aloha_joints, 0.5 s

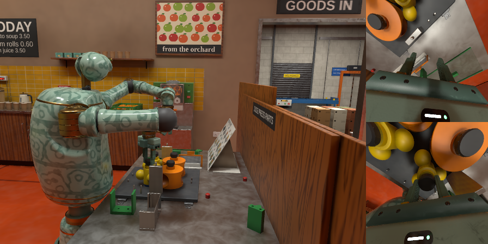R joints 97 7 -98 112 -121 99 33, 322 31 1012, 0 0 -100, 66 -75 0, 38. L joints 131 55 -126 109 -102 95 -143, 443 303 1101, 0 0 -100, -34 94 0, 53. Torso joints 374. Base. Camera 266 -1201 1418, 17 97 -17, 98 -17 2
[2.286, 0.967, -2.195, 1.895, -1.777, 1.662, -2.503, 0.48, 1.700, 0.121, -1.714, 1.952, -2.113, 1.721, 0.582, 0.35, 0.374, 0.000, 0.000, 0.000]

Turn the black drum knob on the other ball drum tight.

[2.287, 0.968, -2.195, 1.897, -1.778, 1.662, -2.502, 0.48, 1.564, 0.131, -1.597, 1.964, -2.305, 1.918, 1.575, 0.26, 0.374, 0.000, 0.000, 0.000]
